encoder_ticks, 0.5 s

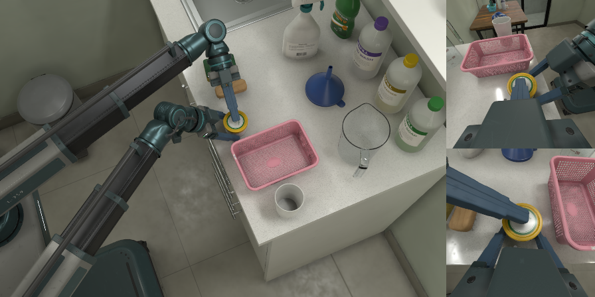R joints -36 121 121 -28 -61 48, 721 200 927, 64 -4 -77, -7 -100 0, 59. L joints 18 153 189 54 -110 -104, 737 203 978, -8 -83 -56, -99 10 0, 0. Torso joints 622. Camera 547 -363 2173, 9 38 -92, 92 -38 -6
1636,121,121,1728,1356,2593,59,2253,153,189,2658,802,864,0,622

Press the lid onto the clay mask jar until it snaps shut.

1636,121,121,1728,1356,2592,56,2250,152,188,2638,814,861,0,622
